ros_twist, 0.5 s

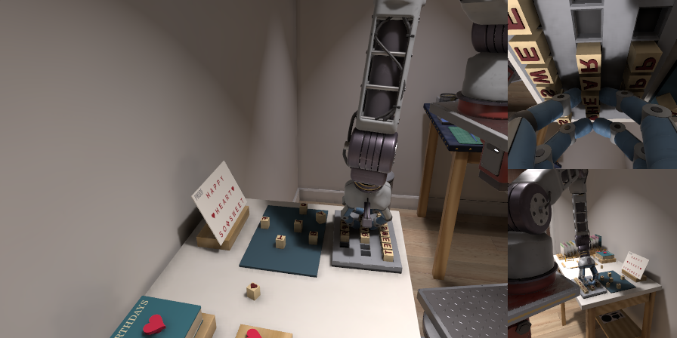R 550 151 40, -15 -48 -87, 96 -27 -1, 16, tips 18 -17 146, 18 14 146, -18 8 143, -18 -8 143. Base. Camera 800 862 491, 0 -92 -40, -100 3 -6

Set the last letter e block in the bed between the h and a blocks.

twist: {linear: {x: 0.001, y: 0.000, z: 0.041}, angular: {x: 0.00, y: 0.00, z: 0.01}}
gripper: {position: 0.025}
thumb: {thumb_x: 0.000, thumb_y: -0.008, thumb_z: -0.001}
index: {index_x: 0.000, index_y: 0.009, index_z: 0.000}
middle: {middle_x: 0.000, middle_y: 0.017, middle_z: 0.003}
ring: {ring_x: 0.000, ring_y: -0.017, ring_z: 0.003}
cmd_vel: {linear: {x: 0.000, y: 0.000}, angular: {z: 0.000}}
